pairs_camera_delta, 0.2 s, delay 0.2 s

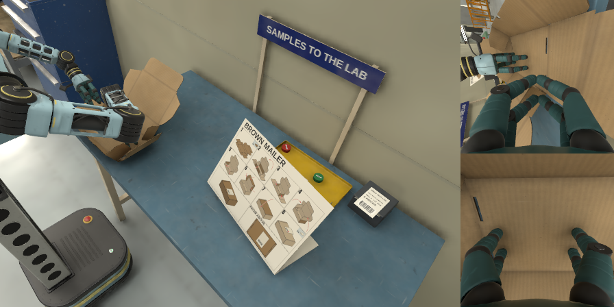R -454 -71 1309, -6 68 73, -73 -53 43, 105, tips 19 -60 132, 19 60 131, -19 60 131, -19 -60 132. L -602 -228 1368, 56 82 6, -44 24 87, 0, tips 18 5 131, 19 -8 131, -19 -4 130, -19 8 130. Base. Camera 956, 6 -68 -73

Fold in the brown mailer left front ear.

R: position x=+0 y=+7 z=+6 rotation rx=-0.2 ry=+0.1 rz=+0.0 grip=-16 thumb thumb_x=+0 thumb_y=+10 thumb_z=+2 index index_x=+0 index_y=-16 index_z=+3 middle middle_x=+0 middle_y=-16 middle_z=+3 ring ring_x=+0 ring_y=+15 ring_z=+3 | L: position x=-68 y=+29 z=-72 rotation rx=+0.7 ry=+12.3 rz=+3.7 thumb thumb_x=+0 thumb_y=-2 thumb_z=-1 index index_x=+0 index_y=+4 index_z=-2 middle middle_x=+0 middle_y=+3 middle_z=-2 ring ring_x=+0 ring_y=-3 ring_z=-2 | base forward=+0 left=+0 turn_left=+0.0
